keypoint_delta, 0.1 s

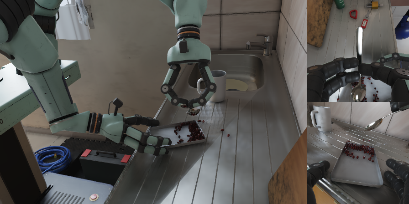R -34 447 636, 92 38 13, 18 -9 -98, 126, tips 0 -75 177, 15 73 178, -15 73 178. L 60 326 568, -8 85 -53, -98 3 21, 0, tips 0 12 159, 15 -7 160, -15 -7 159. Camera 469, -5 47 88, 99 11 0

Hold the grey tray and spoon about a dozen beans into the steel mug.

R500500500501501495499500504t500501500i500500500m500500500 L500500500497500501505500499t500497498i500502498m500501499
